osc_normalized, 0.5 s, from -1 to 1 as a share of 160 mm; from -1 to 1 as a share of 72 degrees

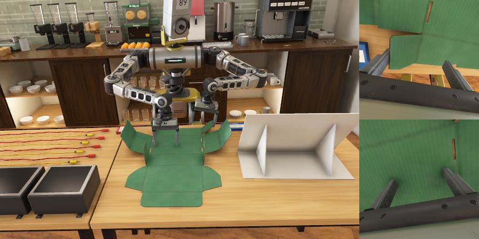R 491 -50 16, 18 -1 -98, -4 -100 0, 96. L 366 134 52, 0 -18 -98, -4 -98 18, 104. Base. Camera 1588 48 702, -89 -2 -46, -1 100 -4

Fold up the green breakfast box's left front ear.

[0.000, 0.000, 0.000, 0.000, 0.000, 0.000, -0.75, -0.007, -0.175, 0.166, -0.056, 0.000, -0.006, 0.01, 0.000, 0.000, 0.000]
